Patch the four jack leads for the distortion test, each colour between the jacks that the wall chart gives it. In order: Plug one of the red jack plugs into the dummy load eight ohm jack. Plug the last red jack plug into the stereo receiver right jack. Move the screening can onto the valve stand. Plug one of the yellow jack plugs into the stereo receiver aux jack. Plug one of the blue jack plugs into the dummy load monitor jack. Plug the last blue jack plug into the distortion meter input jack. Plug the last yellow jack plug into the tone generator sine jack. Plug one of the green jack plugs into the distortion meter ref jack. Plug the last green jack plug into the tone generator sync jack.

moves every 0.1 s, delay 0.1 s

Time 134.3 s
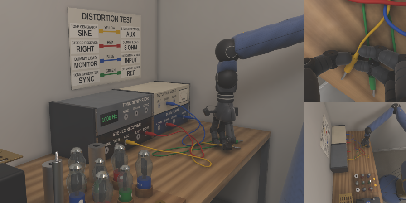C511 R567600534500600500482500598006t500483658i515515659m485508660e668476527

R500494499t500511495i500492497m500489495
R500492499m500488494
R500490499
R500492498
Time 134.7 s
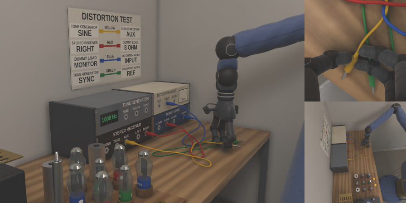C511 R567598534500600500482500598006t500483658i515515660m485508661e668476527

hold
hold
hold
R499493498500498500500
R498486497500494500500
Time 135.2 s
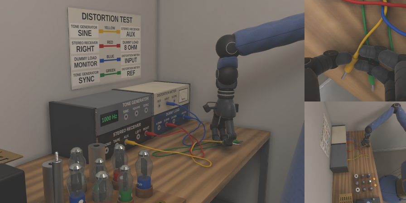C511 R567597534500600500482500598006t500483658i515515660m485508661e668475527

R495480494500488500500
R491477492500482499500e493489501
R485478490500475499500e486485502
R480480489500471499500e481485503
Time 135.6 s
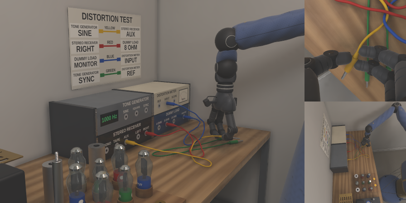C511 R565590533500600500466500594006t500483658i515515660m485508661e667472526

R478484488501470499500t500512493i500491495m500487493e478489504
R477487488501470499500t500514493i500490495m500486493e477489504
R477490488500469499500t500515491i500489494m500485491e476490504
R476491489500469499500t500516491i500488494m500484491e474489503
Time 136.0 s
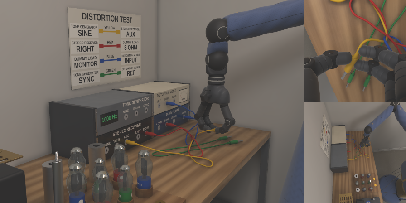C511 R556583528501600501428500570006t500483658i515515660m485508661e658465528

R476492489501469500500e476490502
R476492488501470500500e477491502
R476491488501470500500e477490501
R476491488501469500500
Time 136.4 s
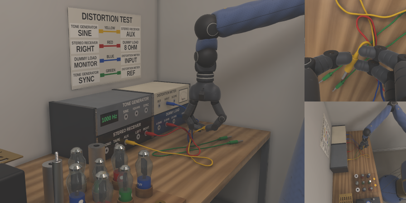C511 R547581525501600502406500535005t500483658i515514660m485508661e646460529

R476492488501469500500
R476492489501470500500
R476492489501470500500e477491499
R476491488501469500500
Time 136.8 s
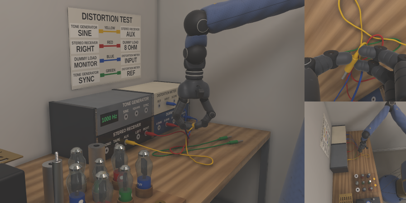C511 R535577520500600503401501484005t500483658i515514660m485508661e635456529

R475491488501469501500
R476492488501470501500
R476492489501470501500e481491497
R476492489501469501500
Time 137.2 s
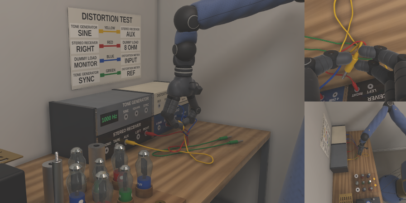C511 R524574515497600504419500441005t500483658i515514660m485508661e626452528

R474492489501469501500
R474492490501470501500
R472492492500471501500e478494496
R470493495500473501500
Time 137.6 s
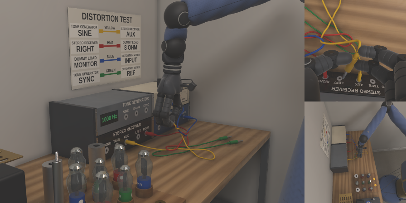C511 R513572512494600504454501411005t500483658i515514660m485508661e617448527

R471496501501481501500
R475498506501490501500
R481499508500496500500
R487499506t500514492i500490494m500485491
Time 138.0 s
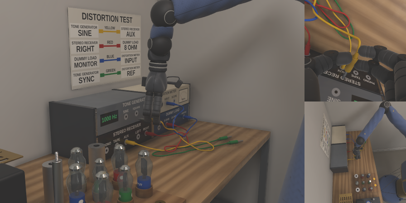C511 R500570512493600502482501402005t500483658i515514660m485508661e607446525

R493499502t500511494i500492496m500487493
hold
hold
hold
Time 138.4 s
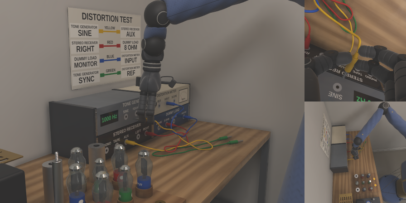C511 R497571514493600502483500401006t500483658i515514660m485508662e604446525

hold
R496498501
R493498504501500501500
R491497505
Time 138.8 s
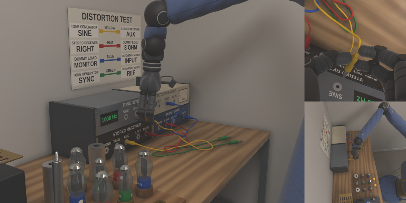C511 R496571515493600502483501401006t500483658i515514660m485508662e603446525

R492497504501501500500e492499498
R493498503
R494498502
R495498501
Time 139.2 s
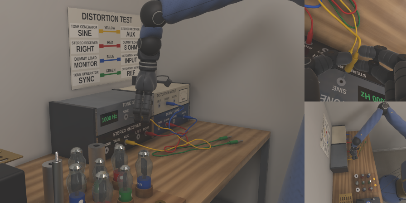C511 R493570517493600503482502402006t500483658i515514660m485508662e600446524

R495498502
R495498502
R496498501
R497499500
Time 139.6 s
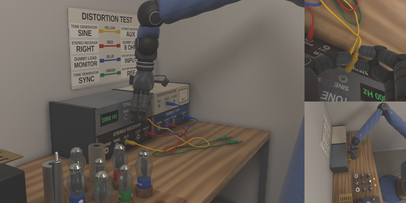C511 R491570519492600503482502402006t500483658i515514660m485508662e599446524

R497499500
hold
hold
hold
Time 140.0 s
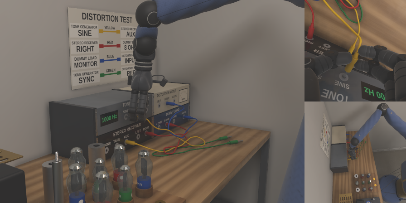C511 R489570519492600503482502402006t500483658i515514660m485509662e598446524

R497499500501501501500t500515492i500489494m500485491
R494499502501503502500t500516491m500484490
R492499503500504501500
R492498503500505500500t500517490i500488493m500483489
R492498503499507499500t500518489i500486492m500481488
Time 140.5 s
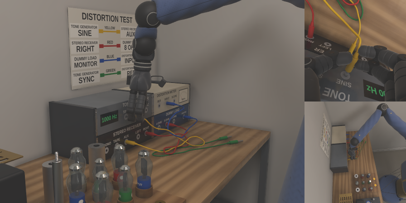C511 R488571520491600504479502402005t500484658i515514660m485509662e597447524

R492498503499510498500t500520487i500484491m500479487
R491497504499511498500t500521486m500478486
R489497504499510498500t500520487e485501497
R487497506499508499500m500477486e484500496
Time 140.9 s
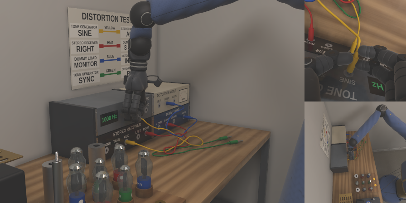C511 R485571521494600503467501406004t500485658i515514660m485510662e593448523

R486497506499506499500
R490497504
R492497504
R496498501
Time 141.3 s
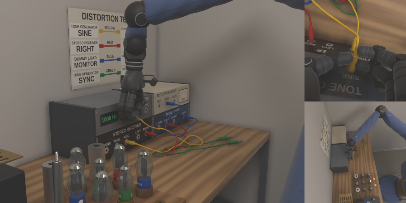C511 R483570523496600502459500409004t500485658i515512659m485511663e589448522

R500498498
R501498498
hold
hold
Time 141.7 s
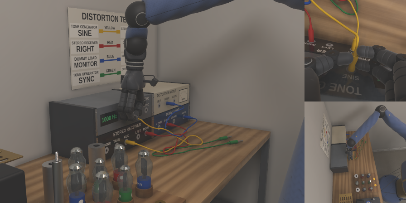C511 R483571523495600502459500409004t500485658i515511659m485511663e590448523

R499498499t500518488i500488493m500479486
R499499500501499500500t500508494i500497497m500491492
Rt500496500i500507500m500506496
R500498499t500492501i500510501m500511497
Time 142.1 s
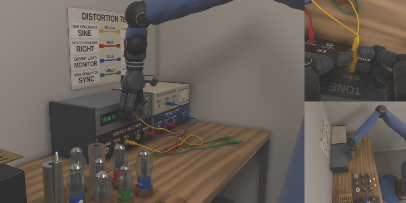C511 R483571523495600503460501408005t500484658i515512658m485511662e590448522

R502492498t500491502i500510502m500512498
R506487497500501500500t500493501m500509500
R515485499500507500500t500498500i500502501m500503500
R525488501499514500500
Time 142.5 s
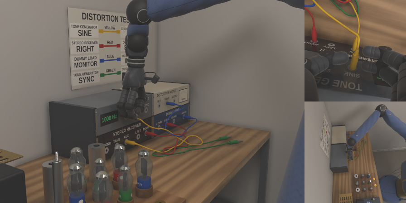C511 R485567523495600503458501409024t500476659i515522660m485523660e592446522

R534493505499521500500
R540499508499526499500e533506508
R545504511499531499500e537508508
R548506513500534499500e541512509
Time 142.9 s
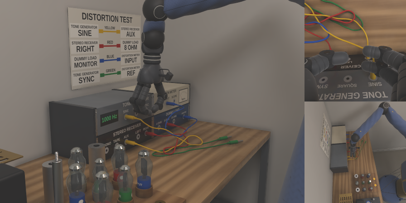C511 R498565525496600503434500425024t500476659i515522660m485523659e605447525

R550506513499534499500e544516509
R550507513499534500500e546516507
R550508513499535500500e545514504
R550507513499535499500e544513502
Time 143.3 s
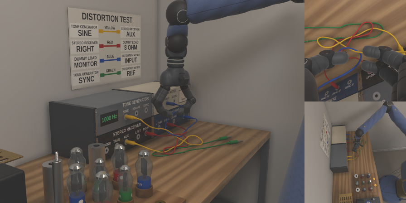C511 R523569532498600503404499473023t500476659i515522660m485523659e625452529

R550506513499535499500e542504498
R550507513499535500500e543503496
R550507513499535500500e546511496
R551507513499534500500e547519496
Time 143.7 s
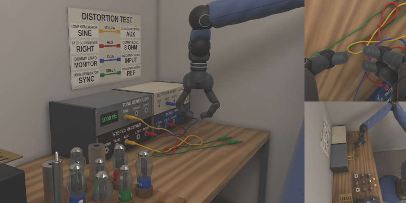C511 R545573538500600502403499526023t500476659i515522660m485523659e645455528

R550507514500534500500e547520494
R548506513500534500500e546519492
R545506511499532500500e543519491
R541505510500528500500
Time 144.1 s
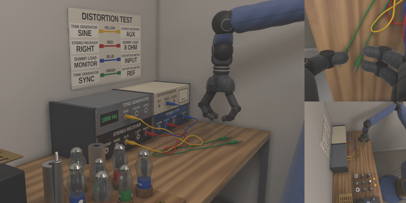C511 R567577544500600501429499570023t500476659i515522660m485523659e667463525

R534505509500523500500
R527503507500519500500
R518502504500513500500
R511500501500508499500
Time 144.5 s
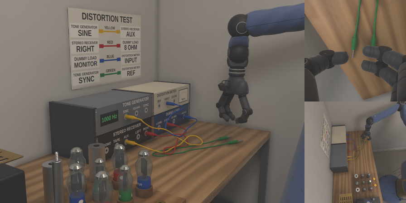C511 R581579548499600500456499590023t500476659i515522660m485523659e681470521

R505499500500504499500
hold
hold
hold
R499504497
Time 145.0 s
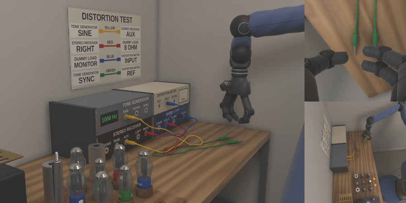C511 R583579549500600500461500592023t500476659i515522660m485523659e683471520

R496510496
R493517496e493502504
R491522495e491503505
R491526494500499500500e489506506
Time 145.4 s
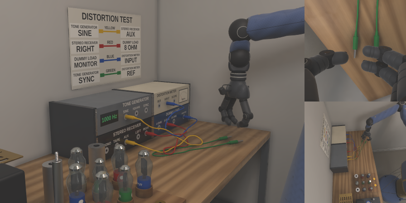C511 R581584548500600500461500592023t500476659i515522660m485523659e681472521

R492526494e492507505
R494522496
R497517497
R499513497
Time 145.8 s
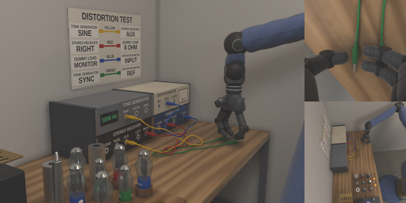C511 R578596546501600500460500592023t500476659i515522660m485523659e676474524

R501511497
R501507497
R501505496
hold
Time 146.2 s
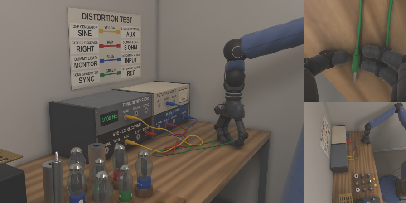C511 R578601546500600500460500592023t500476659i515522660m485523659e675476524

hold
Rm500499501
hold
Rt500504501i500496501m500497501
Rm500495501
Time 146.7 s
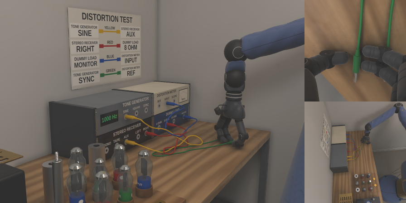C511 R578601545500600500460500592022t500477658i515522660m485522660e676476524

Ri500495500
Rt500503500i500495500m500495500
Rt500503500i500495500m500495500
Ri500495500m500495500
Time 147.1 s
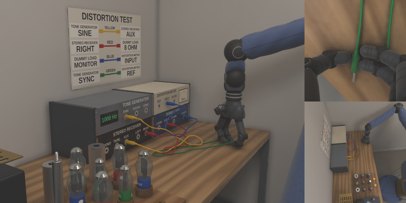C511 R578601545500600500460500592014t500481658i515518660m485518660e676476524

Rt500503501i500496501m500496501
Rt500498501i500496501m500500501
Rt500502499i500498499m500498499
Rt500508496i500493497m500493497
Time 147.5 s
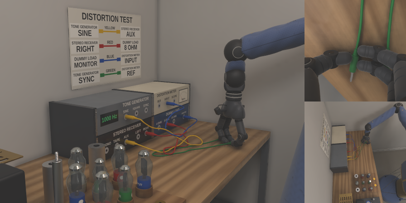C511 R578601545500600500460500592008t500483659i515513660m485514660e676476524

Rt500514492i500490494m500489494
Rt500515492i500489494m500488494
R501500498500499500500i500488494m500488494
R501495498500498500500
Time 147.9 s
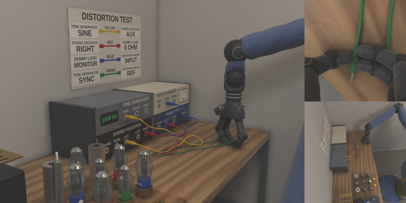C511 R578601545500600500460500592005t500485657i515511659m485513659e676476524

R501488498500496500500
R500481498500493500500m500487494
R498477498500491500500e502490498
R494474500500486500500
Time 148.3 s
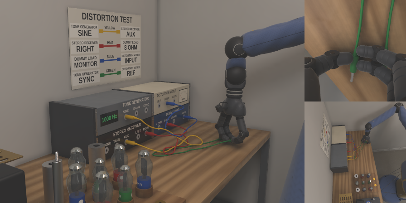C511 R578597545500600500454500589004t500485657i515511659m485513660e677475523

R489473502500480499500
R484475504500475499500
R480477505500471499500
R477479505500469500500e479484504
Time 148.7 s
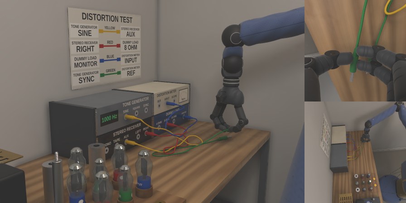C511 R574587547500600500431500572004t500485657i515511660m485513660e674470524

R476482506501469500500
R476484506501469500500t500514492i500488494m500486493
R476486506500469500500
R476487506500469500500e474487504
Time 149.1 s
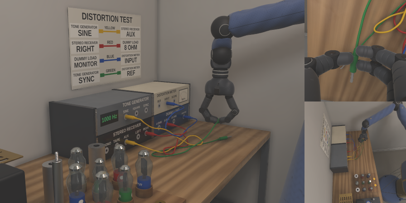C511 R563580550500600500406500533003t500485658i515510659m485512660e664463526

R476487506501469500500e474486503
R476486505501469500500e474487502
R476487505501470500500
R476487506500470500500
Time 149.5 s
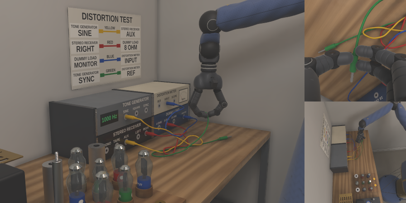C511 R553575553500600500401500486003t500485658i515509660m485512660e653456527

R476487506500469500500
R475487506501469500500e472487500
R475488506501469500500e471486499
R474489507501470500500
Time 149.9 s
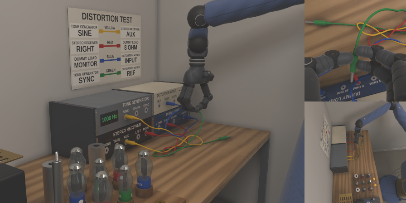C511 R542570557500600500418500443003t500485658i515509660m485512660e642451527

R474491508501472500500
R476497508500479500500
R479503508500487500500
R484506507501493500500
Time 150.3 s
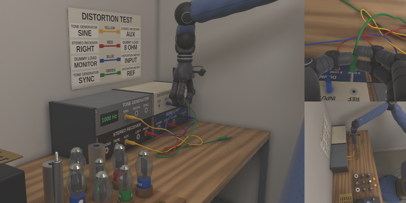C511 R532567560500600500444500417003t500485658i515509660m485512660e629447527

R489506505
R495503502
hold
R500498498
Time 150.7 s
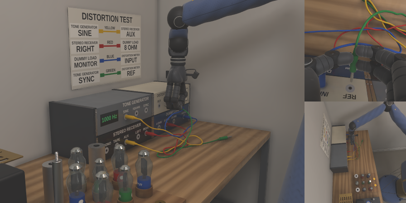C511 R526570564500600500452500412003t500485658i515509660m485512660e623448527

hold
hold
R497500500
R494501502e489501500
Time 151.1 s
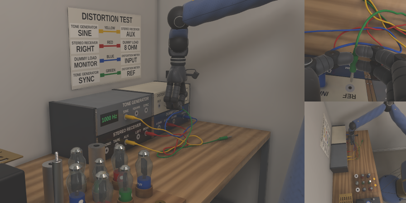C511 R526570563500600501452500412003t500485658i515509660m485512660e623448527

R493501503499500500500
R493500502
R494500502t500516491i500488493
R494498502
